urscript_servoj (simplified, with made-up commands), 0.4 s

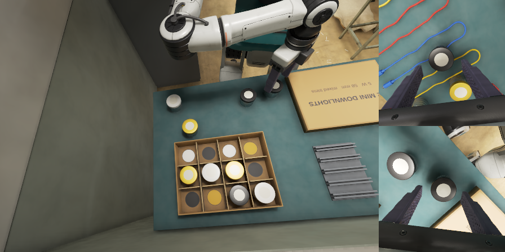R joints 84 3 -88 114 -95 95 56, 273 48 883, 1 0 -100, -82 58 0, 80. L joints 89 104 -91 51 -88 89 -148, 159 795 889, 0 -1 -100, 100 -9 0, 80. Torso joints 329. Base. Camera 691 -84 1425, -33 -22 -92, -25 96 -14
right: servoj([1.4590, 0.0569, -1.5273, 1.9968, -1.6631, 1.6513, 0.9792])
right: rq_move(96)
left: servoj([1.5610, 1.8196, -1.5886, 0.8978, -1.5426, 1.5576, -2.5848])
left: rq_move(96)
set_torso([0.329])
set_base([0.000, 0.000, 0.0000])

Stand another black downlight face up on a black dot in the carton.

right: servoj([1.4462, 0.0507, -1.5452, 1.9976, -1.6802, 1.6423, 0.9930])
left: servoj([1.5398, 1.7999, -1.6367, 0.8564, -1.5017, 1.5031, -2.6109])
set_torso([0.328])
